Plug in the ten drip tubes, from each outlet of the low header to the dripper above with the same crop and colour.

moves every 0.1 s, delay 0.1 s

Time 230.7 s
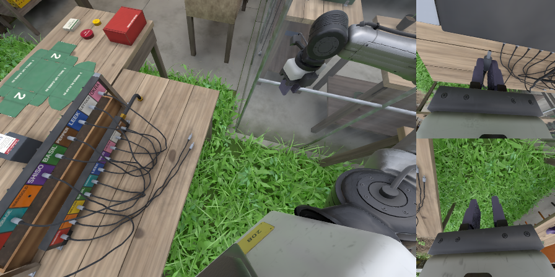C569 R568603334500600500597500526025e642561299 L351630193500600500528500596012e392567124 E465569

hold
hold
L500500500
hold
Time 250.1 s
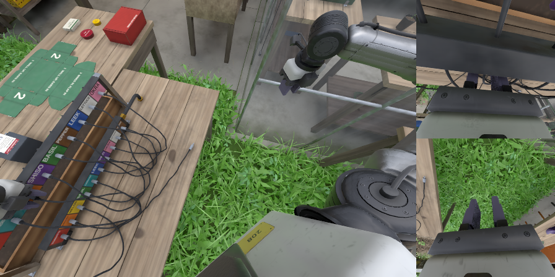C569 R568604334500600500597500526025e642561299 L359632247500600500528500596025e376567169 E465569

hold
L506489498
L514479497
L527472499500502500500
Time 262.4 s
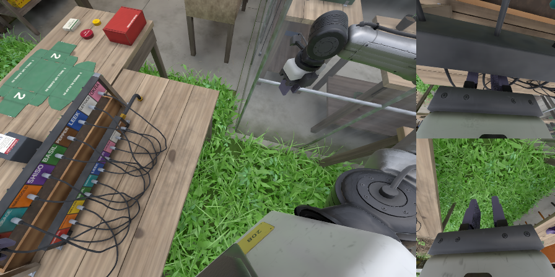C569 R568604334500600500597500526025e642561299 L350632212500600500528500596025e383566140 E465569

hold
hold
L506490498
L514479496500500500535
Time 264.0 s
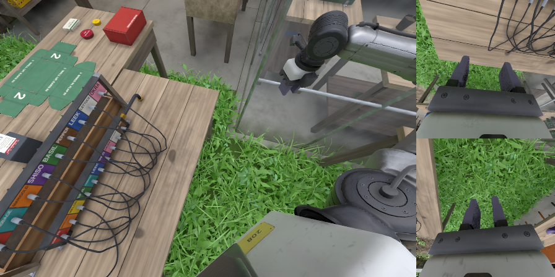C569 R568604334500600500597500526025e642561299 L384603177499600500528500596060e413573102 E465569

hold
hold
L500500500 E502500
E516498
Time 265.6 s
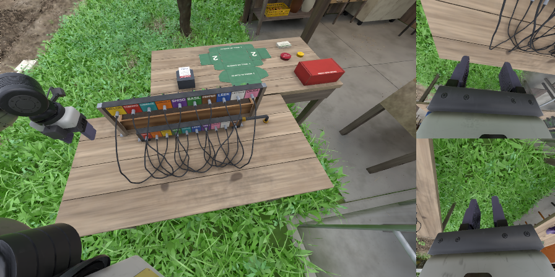C560 R619607213500600500564500423025e618563131 L398605312500600500599500515060e343575254 E530560

hold
hold
hold
hold
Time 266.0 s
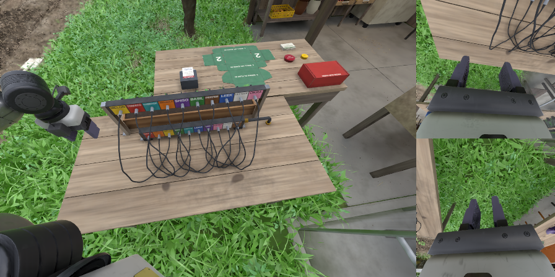C560 R619607212500600500564500423025e617563130 L399605313500600500599500515060e343575255 E530560

hold
hold
hold
hold
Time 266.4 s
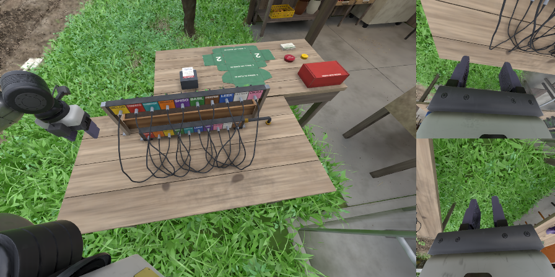C560 R619607212500600500564500423025e617563130 L399605313500600500599500515060e343575255 E530560

done
